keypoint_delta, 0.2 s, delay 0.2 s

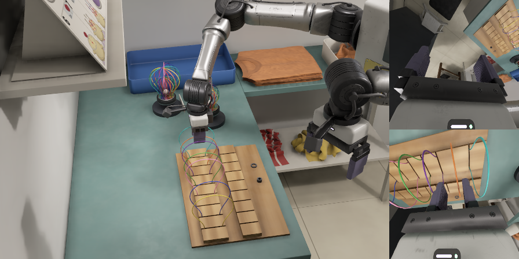R -22 1000 1294, 0 100 0, -14 0 99, 33. L 259 648 756, 0 100 0, -60 0 80, 94. Base. Camera 1976, -2 60 80, 100 3 0

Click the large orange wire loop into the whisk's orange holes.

R501500501494500533504500467 L500500500
